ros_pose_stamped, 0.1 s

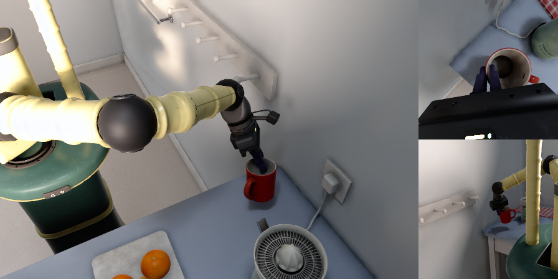R 326 546 126, 41 26 -87, 81 -55 22, 8. Camera 813 167 831, -64 30 -71, 45 89 -3
pose: {position: {x: 0.3264, y: 0.5460, z: 0.1261}, orientation: {x: -0.842, y: -0.476, z: -0.251, w: 0.014}}
gripper: {position: 0.0079}

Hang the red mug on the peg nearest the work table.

pose: {position: {x: 0.3093, y: 0.5356, z: 0.1418}, orientation: {x: -0.801, y: -0.533, z: -0.273, w: -0.012}}
gripper: {position: 0.0002}
